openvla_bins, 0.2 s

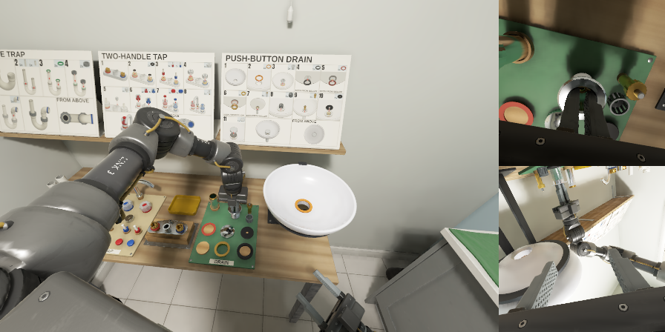R 162 322 495, -67 -58 46, -74 43 -52, 70. L -63 184 799, 0 75 66, 99 7 -8, 8. Base. Head 21 40. Camera 1473, 0 -77 -64

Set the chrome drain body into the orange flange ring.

128 128 128 128 128 128 162 128 128 129 127 126 127 40 128 128 128 128 128
